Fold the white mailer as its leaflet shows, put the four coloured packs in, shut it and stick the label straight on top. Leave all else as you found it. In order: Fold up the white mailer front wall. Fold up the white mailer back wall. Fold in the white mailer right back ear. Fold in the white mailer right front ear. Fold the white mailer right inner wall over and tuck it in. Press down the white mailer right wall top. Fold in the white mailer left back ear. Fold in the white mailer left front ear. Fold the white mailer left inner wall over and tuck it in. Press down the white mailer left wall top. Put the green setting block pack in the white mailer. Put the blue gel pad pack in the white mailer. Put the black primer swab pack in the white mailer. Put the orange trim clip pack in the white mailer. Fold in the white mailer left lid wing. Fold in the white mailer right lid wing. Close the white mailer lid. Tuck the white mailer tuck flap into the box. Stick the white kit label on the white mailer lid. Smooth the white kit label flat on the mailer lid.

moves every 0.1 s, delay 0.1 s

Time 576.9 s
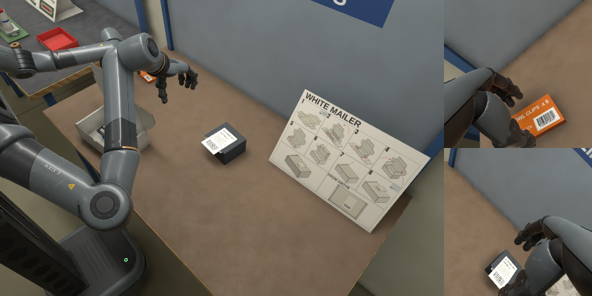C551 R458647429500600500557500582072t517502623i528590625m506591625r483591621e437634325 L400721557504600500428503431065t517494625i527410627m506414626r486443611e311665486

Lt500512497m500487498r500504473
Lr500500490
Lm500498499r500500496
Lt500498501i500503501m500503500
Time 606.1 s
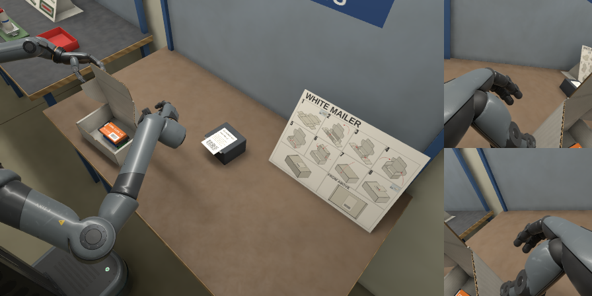C551 R431688445427557537545500589062t517508623i527586625m506586624r484586621e422662320 L366688497552557436422500437062t516493623i527414625m506414625r484414621e240659472

R481501516500484501500i500499500 L520501485499518500500t500499500
R480500511501485502500 L514500483499517499500
R480499505501485502500t500502500r500498500 L509499481499515499500r500502500e522503505
R481499504500487501500t501506500i500498500m500499500 L508499482499513500500t501495500i500503500m500501500
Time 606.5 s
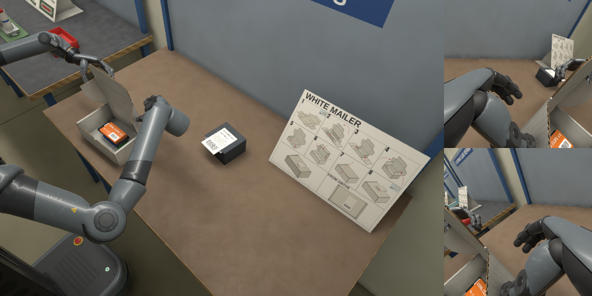C551 R422688450419555519523500597062t516508623i527585625m506586624r484586621e424666332 L373689490534555424409500459061t516492623i527414625m506414625r484414621e254664475

R483499505500489501500t501511500i500495500m500497500r500495500 L508500484498511500500t501489500i500506500m500503500r501506500
R485500506500491502500t502520498i499490499m500494499r500495500 L509500487498509500500t502480498i499511499m500506499
R487500506500494502500t502522497i499488499m500492499r500495500 L509500488498506499500t502478497i499512499m500508499r500505500
R489500505501499502500t502526494i499485498m500490499r501494500 L506500490498501499500t502474494i499515498m500511499r501506500
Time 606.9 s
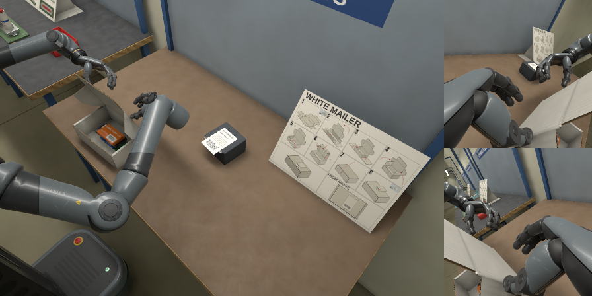C551 R415688452415553506508500600040t517523623i526577624m506581624r484581621e424668340 L376688483522553418403500474040t517478622i526423624m506419624r484420621e262665476

R492500503501504503500t501518495i499487498m500490499r501492500 L503500493497496499500i499513498m500511499r501508500
R495500501500508503500t499489503i500502501m500500501r500499500 L502500495497492499500t499511503i500498501m500500501r500502500
R497499501500510503500t498488505i500501502m500498501r500496500e499500485 L502500497498490499500t498512505i500498502m500501501r500505500
R497500502501510503500t499491504i500500502m500497501r500495500 L502500498498490499500t499508504i500500502m500503501r501506500
